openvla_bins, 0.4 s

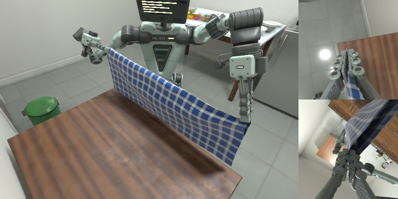R -200 -238 826, 73 48 -49, 59 -8 80, 1. L 266 43 475, 13 97 21, -70 24 -67, 2. Camera 1339, 2 -77 -63

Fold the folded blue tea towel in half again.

117 143 128 133 130 125 0 121 141 131 124 129 124 0
